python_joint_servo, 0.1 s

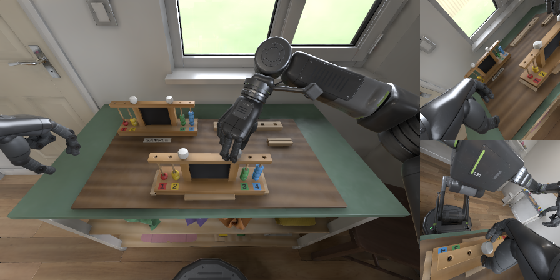R joints 105 32 -81 93 132 -92 -74, 411 -71 182, 0 1 -100, -76 65 1, 35, tips 15 21 124, 24 71 125, 6 72 125, -10 40 66, -22 39 60. L joints 119 92 -75 133 96 -83 28, 356 329 224, 0 0 -100, -97 26 0, 37, tips 15 -20 124, 24 -72 125, 6 -73 125, -10 -40 66, -22 -39 59. Torso joints 187. Base. Head 0 37. Camera 157 1 490, 69 0 -72, 0 -100 0
right.servo_j([1.837, 0.561, -1.417, 1.615, 2.309, -1.605, -1.288])
right.gripper.move(0.035)
right.move_thumb(0.015, 0.021, 0.124)
right.move_index(0.024, 0.071, 0.125)
right.move_middle(0.006, 0.072, 0.125)
right.move_ring(-0.010, 0.040, 0.066)
right.move_little(-0.022, 0.039, 0.060)
left.servo_j([2.077, 1.614, -1.317, 2.324, 1.681, -1.445, 0.491])
left.gripper.move(0.037)
left.move_thumb(0.015, -0.020, 0.124)
left.move_index(0.024, -0.072, 0.125)
left.move_middle(0.006, -0.073, 0.125)
left.move_ring(-0.010, -0.040, 0.066)
left.move_little(-0.022, -0.039, 0.059)
torso.move(0.187)
base.move(0.000, 0.000, 0.000)
head.move(-0.001, 0.647)

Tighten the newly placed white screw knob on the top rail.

right.servo_j([1.838, 0.560, -1.418, 1.615, 2.308, -1.604, -1.286])
right.move_ring(-0.010, 0.040, 0.065)
right.move_little(-0.021, 0.039, 0.060)
left.servo_j([2.076, 1.615, -1.318, 2.323, 1.681, -1.445, 0.490])
left.gripper.move(0.038)
left.move_middle(0.006, -0.074, 0.125)
left.move_little(-0.022, -0.040, 0.059)
